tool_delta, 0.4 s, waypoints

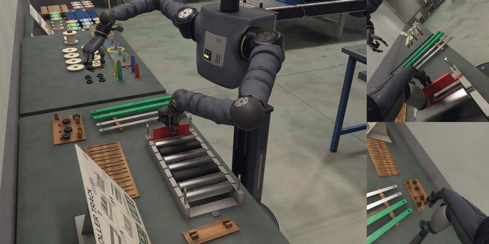R -399 598 1592, 0 100 0, -64 0 -77, 42, tips 15 18 125, 24 75 126, 6 75 126, -10 40 66, -21 39 59. L -57 746 1285, -9 99 7, 37 10 -92, 24, tips 15 -28 124, 24 -66 125, 6 -66 125, -10 -40 66, -21 -40 60. Base. Camera 830, -1 49 87, 100 2 0

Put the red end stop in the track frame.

R501500500t500499500m500501500r500500500l500500500 L500500500500500500487t500493500i500507500m500509500r500500500l499500499 B500500500
